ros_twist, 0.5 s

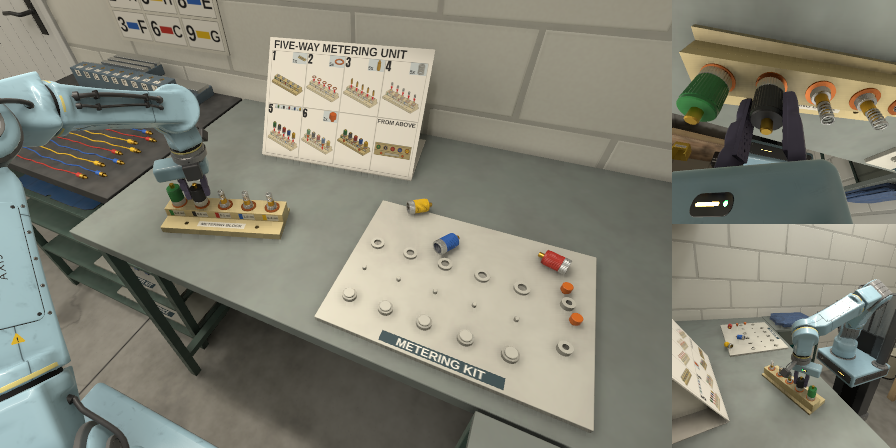R 574 252 77, 0 0 -100, 64 -77 0, 28. Base. Camera 118 -313 599, 63 33 -70, 42 -91 -5

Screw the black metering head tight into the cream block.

twist: {linear: {x: -0.024, y: -0.003, z: -0.001}, angular: {x: 0.00, y: 0.00, z: -1.78}}
gripper: {position: 0.020}
cmd_vel: {linear: {x: 0.000, y: 0.000}, angular: {z: 0.000}}
